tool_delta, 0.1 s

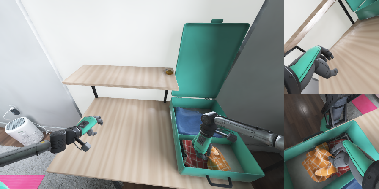R 345 608 246, 53 85 -6, -75 44 -49, 0, tips 17 46 121, 21 61 125, 4 60 125, -13 55 122, -28 57 109. L -256 540 363, 6 93 36, -35 36 -86, 40, tips 15 -19 124, 21 -74 125, 4 -75 125, -13 -74 122, -28 -77 109. Base. Head 6 37. Camera 675, 0 63 78, 100 0 0

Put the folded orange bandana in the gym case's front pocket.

R496503503501501506500t502519491i499484494m500493497r500500500 L500500500500500500501t500500500r500500500l500500500 B500500500 E500501
